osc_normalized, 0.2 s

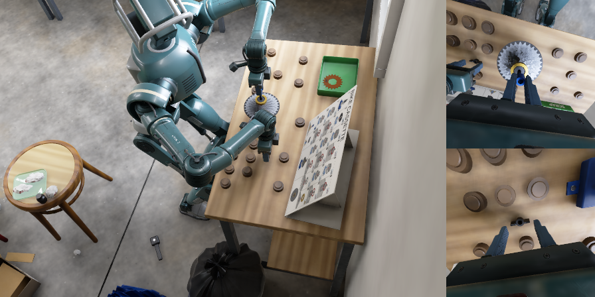R 435 -171 40, -1 1 -100, -8 100 1, 54. L 374 4 182, 1 -1 -100, -3 100 -1, 17. Base. Camera 691 -1012 1462, -25 48 -84, 95 27 -13

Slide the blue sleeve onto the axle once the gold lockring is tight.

[0.000, -0.001, -0.012, 0.000, 0.000, 0.000, 0.02, -0.002, -0.008, -0.003, 0.000, 0.000, 0.000, 0.80, 0.000, 0.000, 0.000]
